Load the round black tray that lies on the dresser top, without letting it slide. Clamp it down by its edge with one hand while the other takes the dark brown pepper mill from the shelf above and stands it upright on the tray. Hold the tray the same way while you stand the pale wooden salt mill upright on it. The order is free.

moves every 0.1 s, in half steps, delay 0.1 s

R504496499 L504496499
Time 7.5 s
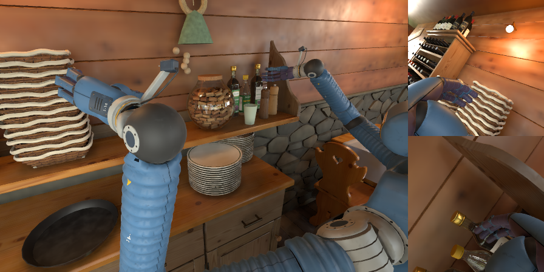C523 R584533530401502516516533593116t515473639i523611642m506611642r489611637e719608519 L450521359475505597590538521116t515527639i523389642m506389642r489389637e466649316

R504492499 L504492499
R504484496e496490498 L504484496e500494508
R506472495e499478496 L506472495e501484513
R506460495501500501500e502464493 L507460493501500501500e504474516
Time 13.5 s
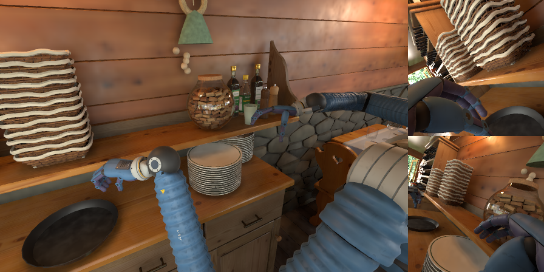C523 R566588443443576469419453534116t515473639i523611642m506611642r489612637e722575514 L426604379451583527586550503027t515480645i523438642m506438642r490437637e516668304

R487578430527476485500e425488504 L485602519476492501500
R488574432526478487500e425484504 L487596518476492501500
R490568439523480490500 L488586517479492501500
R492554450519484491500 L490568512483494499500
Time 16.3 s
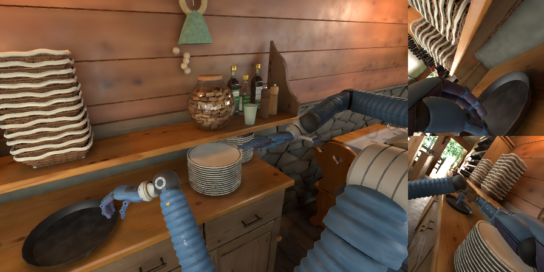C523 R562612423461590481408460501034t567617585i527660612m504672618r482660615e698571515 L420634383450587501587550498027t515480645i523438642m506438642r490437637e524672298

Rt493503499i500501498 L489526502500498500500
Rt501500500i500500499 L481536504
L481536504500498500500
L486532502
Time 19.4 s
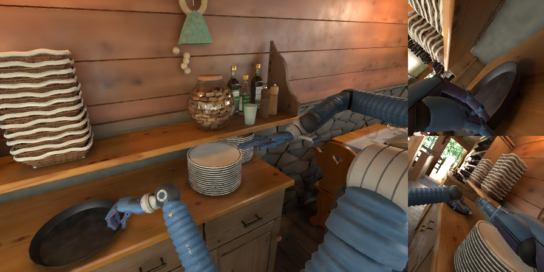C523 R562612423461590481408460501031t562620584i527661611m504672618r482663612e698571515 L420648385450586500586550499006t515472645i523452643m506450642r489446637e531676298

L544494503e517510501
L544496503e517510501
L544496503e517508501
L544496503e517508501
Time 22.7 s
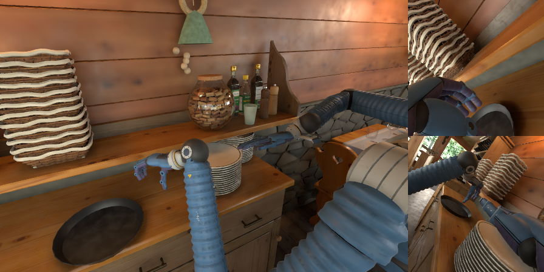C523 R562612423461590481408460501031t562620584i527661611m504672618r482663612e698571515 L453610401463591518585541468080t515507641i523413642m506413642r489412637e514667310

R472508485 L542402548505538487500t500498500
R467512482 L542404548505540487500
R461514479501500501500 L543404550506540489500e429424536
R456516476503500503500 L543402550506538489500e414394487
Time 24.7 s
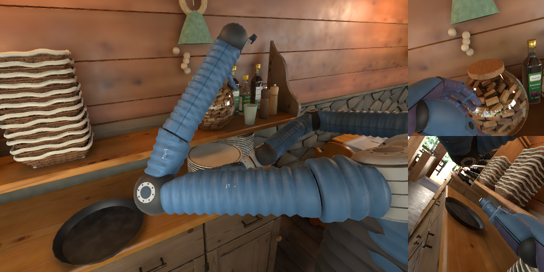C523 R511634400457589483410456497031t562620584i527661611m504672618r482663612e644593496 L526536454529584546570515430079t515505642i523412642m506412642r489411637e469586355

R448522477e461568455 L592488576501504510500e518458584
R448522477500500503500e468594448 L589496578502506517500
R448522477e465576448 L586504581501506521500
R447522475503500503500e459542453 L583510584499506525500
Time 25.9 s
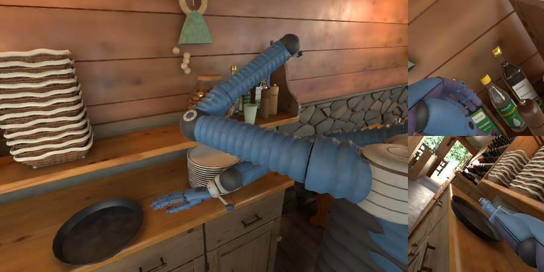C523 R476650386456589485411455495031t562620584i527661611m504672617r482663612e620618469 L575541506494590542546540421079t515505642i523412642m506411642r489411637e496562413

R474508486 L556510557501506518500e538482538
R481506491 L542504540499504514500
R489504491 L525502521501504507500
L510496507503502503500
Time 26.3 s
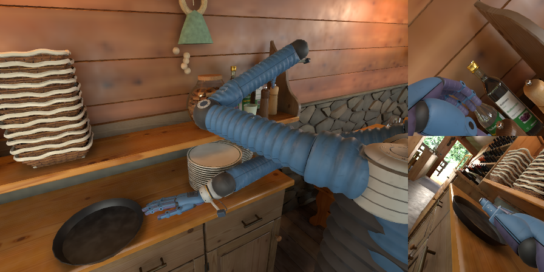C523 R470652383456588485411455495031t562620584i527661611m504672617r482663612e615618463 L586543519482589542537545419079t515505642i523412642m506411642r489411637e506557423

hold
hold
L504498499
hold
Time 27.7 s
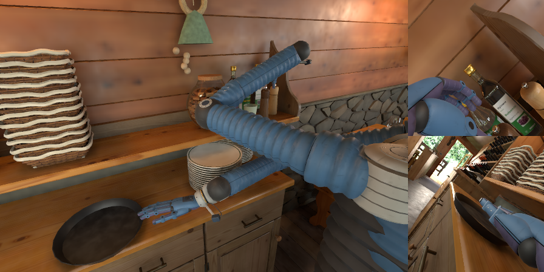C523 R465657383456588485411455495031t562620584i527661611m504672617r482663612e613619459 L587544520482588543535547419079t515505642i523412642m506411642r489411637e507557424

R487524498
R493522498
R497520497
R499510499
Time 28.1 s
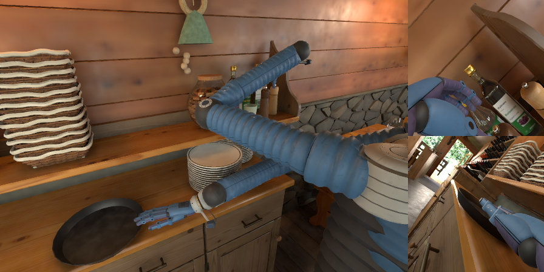C523 R462663382456588485411455495031t562620584i527661611m504672617r482663612e612624455 L587544520482588543535547419079t515505642i523412642m506411642r489411637e507557424

hold
hold
hold
R504498499
R504500499
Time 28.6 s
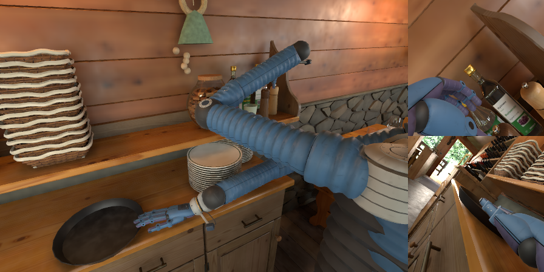C523 R461665382455588485411454495031t562620584i527661611m504672617r482663611e612625454 L587544520482588543535547419079t515505642i523412642m506411642r489411637e507557424

R503502500r500498502
hold
R501500499r500497503
Rr500497504
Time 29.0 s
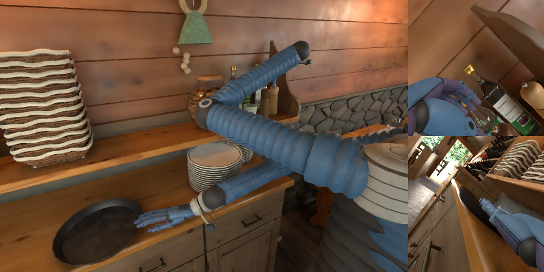C523 R461665382455588485411454495031t562620584i527661611m504672617r482664610e612625454 L587544520482588543535547419079t515505642i523412642m506411642r489411637e507557424

R504500499
Rr500496505
hold
R501498499
Rr500495506
Rr500494506 L501500499t500499500i500502500m500502500r500502500
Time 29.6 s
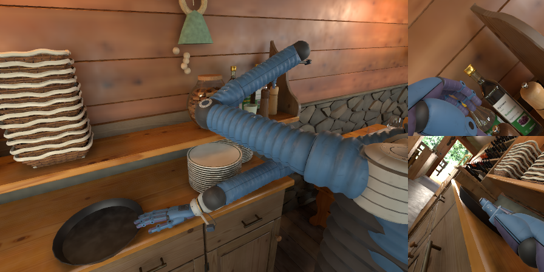C523 R461666382455588485412454495031t562620584i527661611m504672617r482665610e612626454 L587544520482588543535547419079t515505642i523412642m506411642r489411637e507557424

R503502500r500494507 L490510507496500498500t500497501m500501500
L475524515492500497500t500493502i500504500m500502500
Rr500494507 L468546519490500495500t500499500i500501500
Rr500493508 L472562517492500497500t500502499
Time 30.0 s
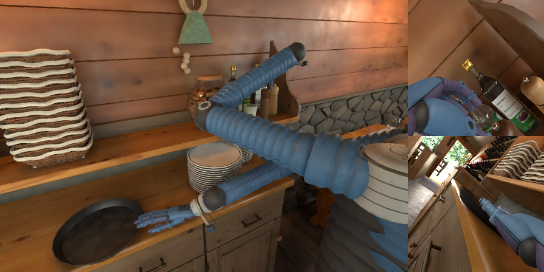C523 R461666382454588485412453495031t562620584i527661611m504672617r482665610e612626453 L584548522483590539536543417072t515501643i523414642m506413642r489413637e506559423

R501502499 L488566514499500501500e484544485
Rr499492508 L508560509506500503500e493536493
R504502499 L524544505508500503500t500501500
Rr499491509 L527530502508500503500
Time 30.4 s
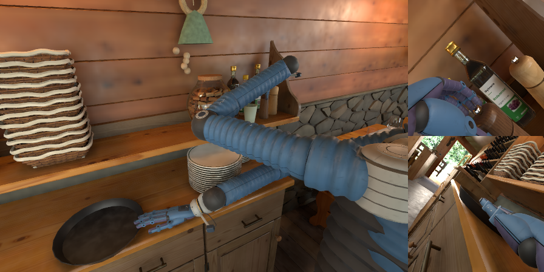C523 R461666382454588485412453495031t562620584i527661611m504673617r482664610e613627453 L582561524483590539536543417074t515503642i523414642m506414642r489413637e503567421

L520516501506500503500
hold
Rr500491510 L504498499
Lt500499500i500502500m500502500r500502500
Lt500495501i500505500m500505500r500505500
Rr500490511 Lt500492501i500508500m500508500r500508500
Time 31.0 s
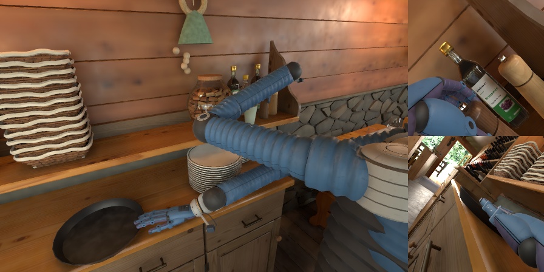C523 R461666382454588486412453494031t562620584i527661611m504673617r482664610e613626453 L584565525481589542535546419075t515504642i523414642m506414642r489413637e504570422

Lt500490501i500510500m500510500r500510500
Lt500489501i500511500m500511500r500511500
Rr500489511 Lt500489501i500511500m500511500r500511500
Lt500501500i500499500m500511500r500511500
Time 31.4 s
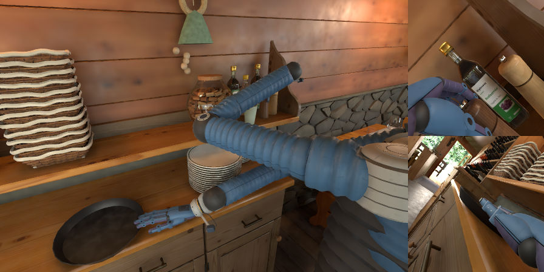C523 R461666382454587486412453494031t562620584i527661611m504673617r482664611e613626453 L584565525482589542535546419054t515493644i523424642m506425642r489424637e504570422

Rr499489512 Lt500495501i500503499m500500499r500502500
Lt500488502i499506498m500500498
Lt500480502i499509498m500500498
Lt501483502m500504498
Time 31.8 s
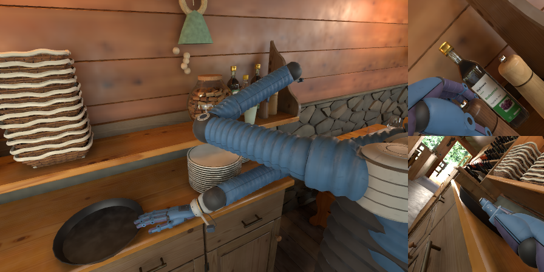C523 R461666382454587486412452494031t562620584i527661611m504673617r482664611e613626453 L584565525481589542535546419051t515492644i523425642m506427643r489431637e504570422

Rr500488512 Li499511498m500506498r500501500
L503494497
L504484499i499512498
L504472499
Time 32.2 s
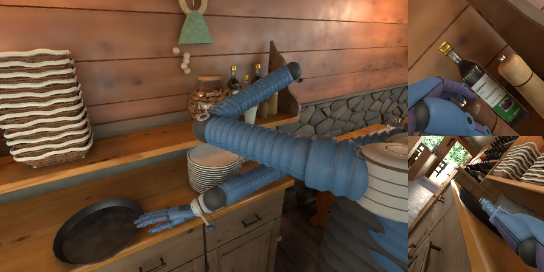C523 R461666382453587486412452494031t562620584i527661611m504673617r482663612e613626453 L584565525482589542535546419048t515489645i523424642m506427642r489431637e504570422

L504464499
L504462499
L503468500
L501478499i498514496m500501500r500501500
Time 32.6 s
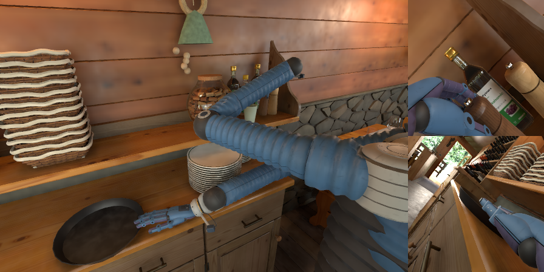C523 R461666382453587486412452494031t562620584i527661611m504673617r482663612e613627453 L584559525482589542535546419043t515486646i523425643m506431641r489431637e505567423

Rr500488511 Lt501490500m500501500r500502500
hold
L504496499
R504502499r500488512
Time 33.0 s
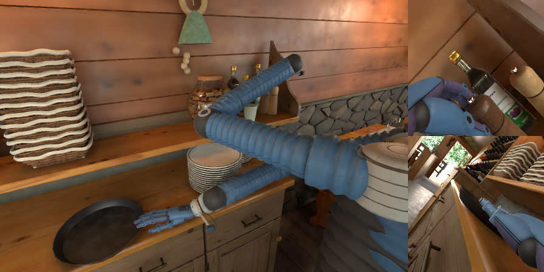C523 R461666382454587486412452494031t562620584i527661611m504673617r482663612e613626453 L584557525482589542535546419041t515485645i522426642m506432641r489433637e505566423

Rr500487513
L501498499500500497500
L499506496497500494500e486512488
Rr500488512 L495514494496500490500e489514488
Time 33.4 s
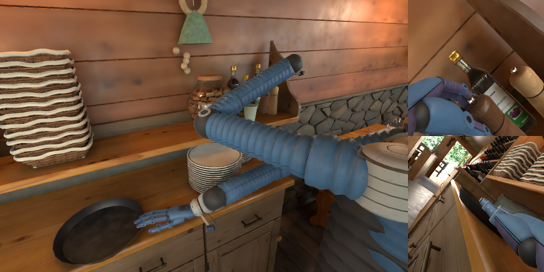C523 R461666382454587486412453494031t562620584i527661611m504673617r482662612e613626453 L584557525482589542536546419041t514485645i522426642m506432641r489433637e505566423

L493516495495500488500e489522488
L494510497496500490500
L499514496496500493500
L502520496
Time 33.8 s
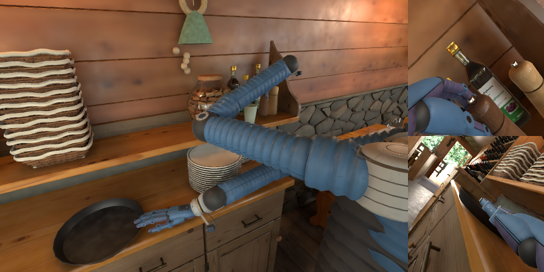C523 R461665382454587486412452494031t562620584i527661611m504673617r482661613e613626453 L582560524489591539539541417040t514485645i522426642m506432641r489433637e503569421

R503504500r500489511 L501516499499500499500
L501510499
hold
Rr499490511 Lt501495500i500506499
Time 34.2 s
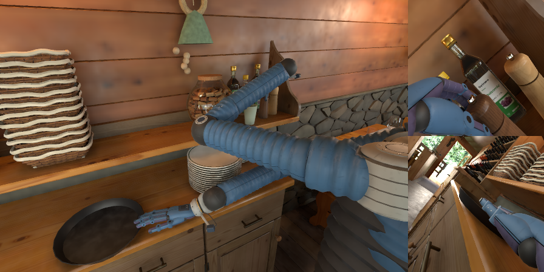C523 R461665382453587486412452494031t562620584i527661611m504673617r482662613e613626453 L582564524490592538540539417040t514484645i522426642m506432641r489433637e503572420

Lt500501500i500501500
Li500499500m500499500r500499500
Rr500491510 Lt500501500
Lt500501500m500498500r500498500
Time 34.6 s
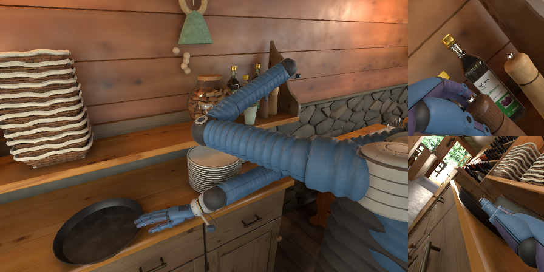C523 R461665382453587486412452494031t562620584i527661611m504673617r482663613e613626453 L582564524490592538540539417043t514486645i523424643m506432641r489433637e503572420

Rr500490510 Lt500502500i500499500m500498500r500498500
Lt501506500i500496500m500494500r500494500
Lt501512498i500492500m500489501r500488500
Rr499491509 Lt501514497i500490500m500487501r500486500
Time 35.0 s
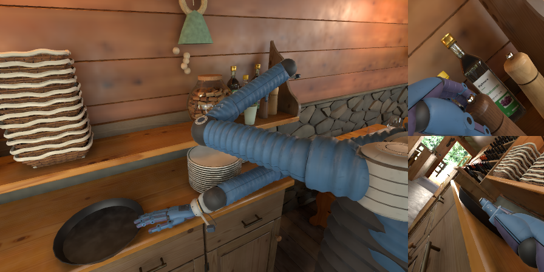C523 R461665382453587486412452494031t562620584i527661611m504673617r482663613e613626453 L582565524491592538540539417048t514488645i523422642m506429641r489430637e503572420

Rr499491508 Li500494500m500490501r500489500
Lr500494500
Rr499490509 Li500501500
L507496502501500504500
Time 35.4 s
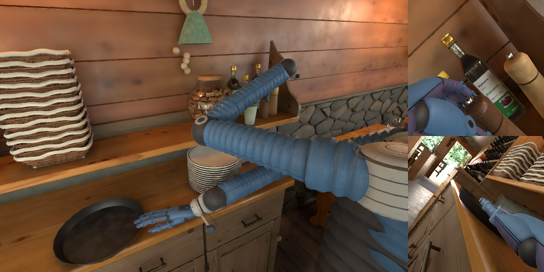C523 R461666382454587486412452494031t562620584i527661611m504673617r482662612e613626453 L582565524490592538540539417072t515502642i523414642m506416642r489415637e503572420

Rr499489510 L513496505505500509500
Rr499488511 L517496506507500513500
L518494505507500513500
L515494505505500512500
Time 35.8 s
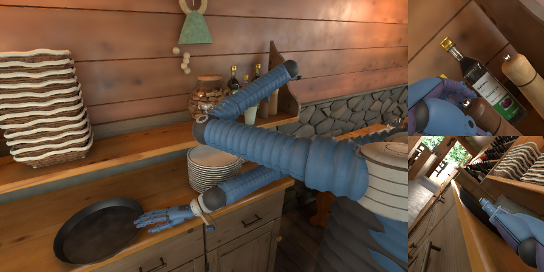C523 R461666382454587486412453494031t562620584i527661611m504673617r482662612e613626453 L583564525486590541537543418072t515502642i522414642m506416642r489415637e504571422

Rr499489511
hold
hold
hold
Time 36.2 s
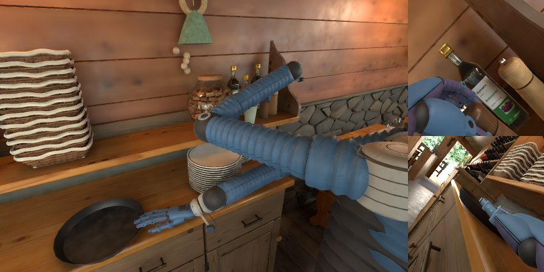C523 R461665382454588486412453494031t562620584i527661611m504673617r482661613e613626453 L585564526481588543535547419072t515502642i523414642m506416642r489415637e505570423

L503498500t500498500i500502500m500502500r500502500
Rr500489511 L501500501t500495501i500505500m500505500r500505500
Lt500492501i501508500m500508500r500508500
Rr500490511 L503496500t500494501i501510500m500510500r500510500
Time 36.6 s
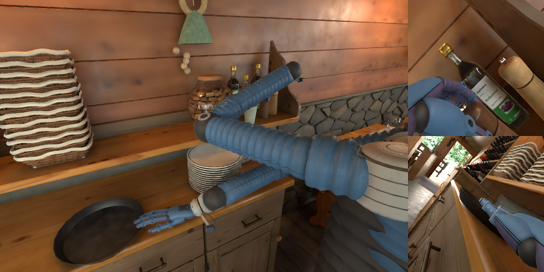C523 R461665382454587486412452494031t562620584i527661611m504673617r482661613e613626453 L584564526481589543535546419066t515499643i523418642m506419642r489418637e505570423

L503484500t500502500i500511500m500511500r500511500
Rr499491510 L503474500i500511499m500511500r500511500
Rr499491509 L504466499t500497501i500501500m500499500r500504500
L503464497t500487502i500500499m500497499
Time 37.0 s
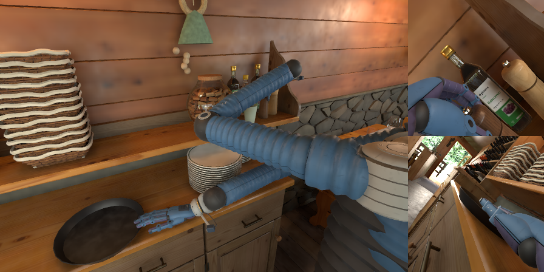C523 R461665382453587486412452494031t562620584i527661611m504673617r482662613e613626453 L584561526481589542535546419055t515500643i523430642m506431642r489431637e505569423

Rr499492509 L503468497t500481503i499501499m500497499
Rr499491509 L503478497t500483502i499505498m500502499
Rr499491509 L504486499t501488501i499508498m500506498r500501500
Rr499490510 Li499510498
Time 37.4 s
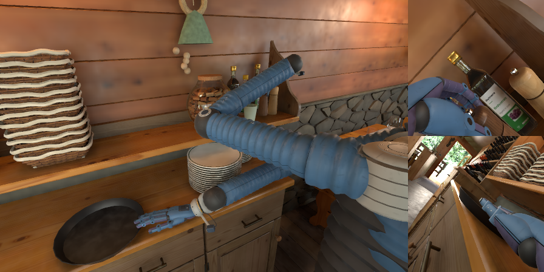C523 R461665382453587486412452494031t562620584i527661611m504673617r482663613e613626453 L584556526481589542535546419050t515490645i523425642m506425642r489430637e506566424

Rr499492509 Lt501491501m500507498
hold
Rr499492508
Rr499489510 L503490486
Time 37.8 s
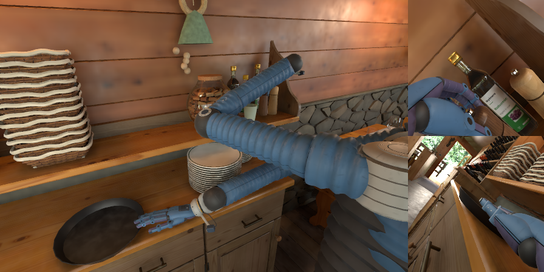C523 R461666382453587486412452494031t562620584i527661611m504673617r482663612e613626453 L584556526481589543535546419050t515491645i523426642m506426642r489431637e506566424

L506480465499498499500e488492490
Rr499492508 L505474438499496499500e481490482
L502476411497494497500e473496474
L495484395499494496500e465504465
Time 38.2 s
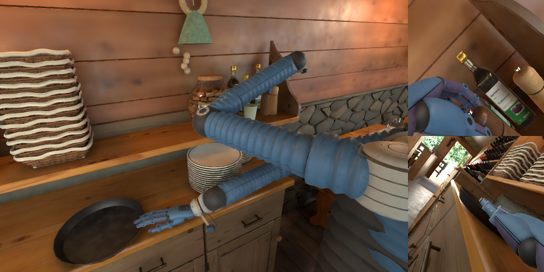C523 R461665382454587486412452494031t562620584i527661611m504673617r482662613e613626453 L584553517481589542537546419050t515491645i523426642m506426642r489431637e504564422

L483496390499494496500e454504450
L469502393497494497500e435468424
L454506398497494497500e423444399
L441504404497492497500e424436385
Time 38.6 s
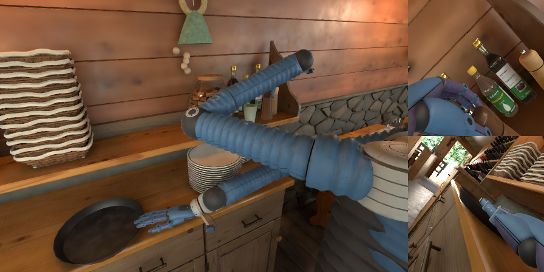C523 R461666382454587486412453494031t562620584i527661611m504673617r482663612e613626453 L579553495482590541542544421050t515491645i523426642m506426642r489431637e495562412

L430504412496488498500e432452386
L419502422497486500500e440478389
L415502429499486501500e447502393
Rr499492508 L412504434497484503500e450516396
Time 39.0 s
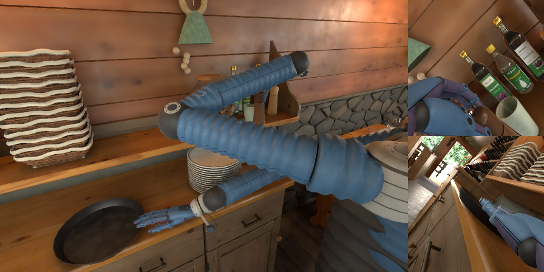C523 R461666382454587486412452494031t562620584i527661611m504673617r482663612e613626453 L563555477480590539549543424050t515491645i523426642m506426642r489431637e481551389

L410502439497482503500e456516396
L409504440497482503500e459518391
L409506440497480503500e463518390
L410508441499480501500
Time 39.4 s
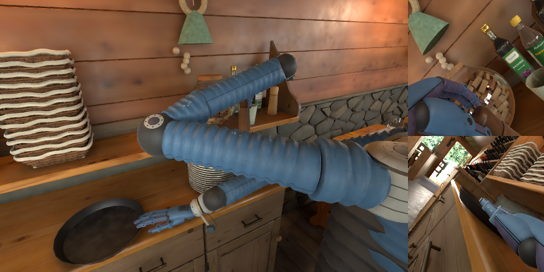C523 R461666382454587486412452494031t562620584i527661611m504673617r482663612e613626453 L543557464474590535557543430050t515491645i523426642m506426642r489431637e472554368

L409510443499478501500
L409514443498476504500
L410516444498476504500e484516392
L410520444497476503500e490514392
